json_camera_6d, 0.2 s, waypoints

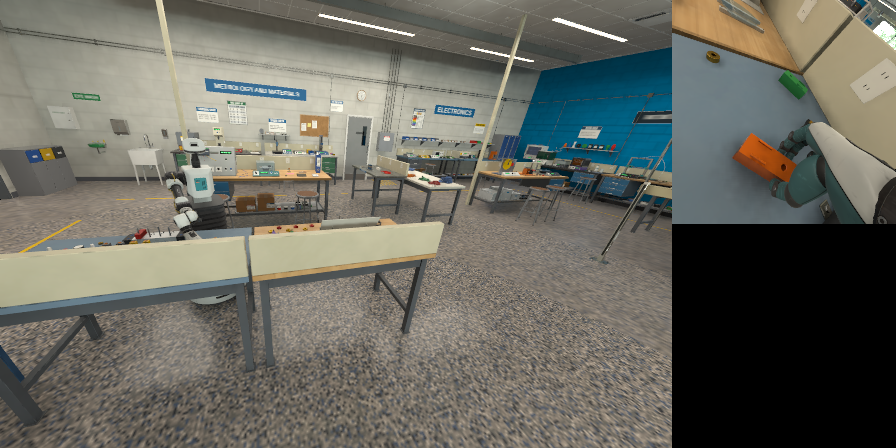R -885 175 1453, -6 92 39, 88 24 -40, 30, tips 15 23 124, 24 68 125, 6 68 125, -10 40 66, -21 39 59. Base. Camera 819, 6 -92 -40
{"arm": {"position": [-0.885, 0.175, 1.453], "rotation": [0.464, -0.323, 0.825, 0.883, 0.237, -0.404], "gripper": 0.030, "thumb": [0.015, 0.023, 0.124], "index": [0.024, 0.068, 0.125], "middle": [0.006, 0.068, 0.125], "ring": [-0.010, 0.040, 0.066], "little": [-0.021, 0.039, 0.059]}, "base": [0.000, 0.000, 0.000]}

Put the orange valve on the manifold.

{"arm": {"position": [-0.886, 0.175, 1.453], "rotation": [0.464, -0.323, 0.825, 0.884, 0.237, -0.404], "gripper": 0.013, "thumb": [0.017, 0.040, 0.120], "index": [0.023, 0.060, 0.124], "middle": [0.006, 0.061, 0.123], "ring": [-0.010, 0.040, 0.064], "little": [-0.021, 0.039, 0.057]}, "base": [0.000, 0.000, 0.000]}
